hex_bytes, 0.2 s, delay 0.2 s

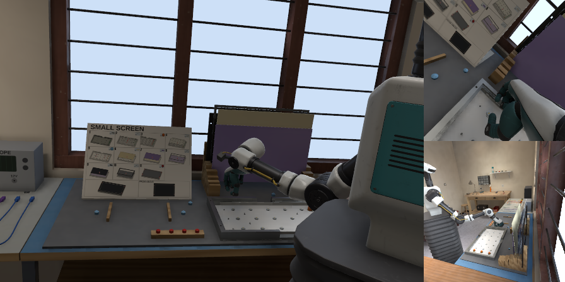R 113 528 1280, -1 100 -5, -32 4 94, 16, tips 17 25 106, 17 67 107, 6 44 74, -10 40 66, -22 39 59. Base. Camera 1433, 2 25 97, 100 -8 0

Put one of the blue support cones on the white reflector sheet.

80F8078068027F8800E588078227FE8027F37FE8008008008007F97F080C8007F898D948805
